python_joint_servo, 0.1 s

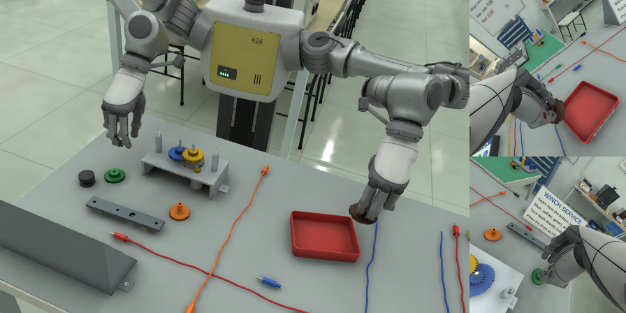R joints 127 58 -119 121 75 -55 98, 642 -128 121, -1 0 -100, 100 -10 -1, 24, tips 15 30 134, 25 70 135, 7 71 136, -11 44 71. L joints 67 83 -49 108 78 -70 38, 673 404 128, 0 0 -100, -100 10 0, 9, tips 16 -36 134, 26 -63 136, 7 -61 135, -11 -46 63. Torso joints 494. Camera 1286 244 648, -78 -15 -61, -27 96 11
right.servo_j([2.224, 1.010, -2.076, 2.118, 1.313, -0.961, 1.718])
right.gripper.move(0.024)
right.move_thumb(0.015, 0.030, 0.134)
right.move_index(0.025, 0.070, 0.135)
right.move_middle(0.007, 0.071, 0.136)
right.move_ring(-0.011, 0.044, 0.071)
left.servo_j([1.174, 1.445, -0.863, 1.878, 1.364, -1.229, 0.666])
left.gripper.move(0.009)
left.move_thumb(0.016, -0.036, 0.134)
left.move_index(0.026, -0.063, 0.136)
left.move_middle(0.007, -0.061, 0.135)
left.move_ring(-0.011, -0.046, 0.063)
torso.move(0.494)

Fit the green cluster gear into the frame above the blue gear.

right.servo_j([2.140, 1.045, -2.123, 2.124, 1.179, -0.918, 1.749])
right.move_thumb(0.016, 0.030, 0.134)
right.move_ring(-0.010, 0.044, 0.071)
left.servo_j([1.173, 1.445, -0.864, 1.878, 1.363, -1.227, 0.666])
left.gripper.move(0.000)
left.move_thumb(0.019, -0.042, 0.132)
left.move_index(0.025, -0.058, 0.134)
left.move_middle(0.007, -0.059, 0.135)
